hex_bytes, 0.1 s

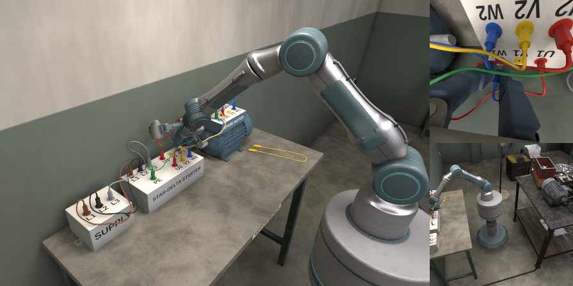R -124 602 988, -34 79 50, -85 -4 -52, 11. Base. Camera 731, 2 52 86, 100 -4 0

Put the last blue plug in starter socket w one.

8157FE81A8088027FAFFF800800800
